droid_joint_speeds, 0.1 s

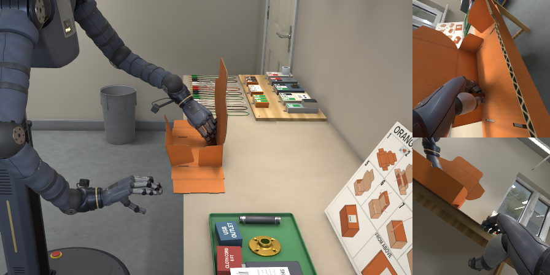R joints 1 44 -73 79 -105 -70 150, 377 -234 806, 82 16 -55, 55 10 83, 72, tips 15 3 124, 21 90 125, 4 90 125, -12 91 121, -28 92 108. L joints 25 31 -55 94 17 -43 -14, 540 111 859, 43 24 -87, -48 87 0, 0, tips 17 -57 121, 19 -71 124, 1 -58 130, -12 -54 121, -23 -56 109. Torso joints 834. Base. Camera 524 -1392 1505, 1 92 -40, 100 0 3

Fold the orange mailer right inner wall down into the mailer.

[0.07, -0.26, -0.04, -0.51, -0.16, -0.18, 0.25, 0.25, 0.000, 0.000, 0.000, 0.000, 0.000, 0.000, 0.000, 0.000, 0.000, 0.000, 0.000, 0.000, 0.000, 0.000, 0.000, 0.00, 0.00, 0.00, 0.00, -0.01, -0.01, 0.00, 1.00, 0.000, 0.000, 0.000, 0.000, 0.000, 0.000, 0.000, 0.000, 0.000, 0.000, 0.000, 0.000, 0.000, 0.000, 0.000, 0.000, 0.000, 0.000, 0.00]
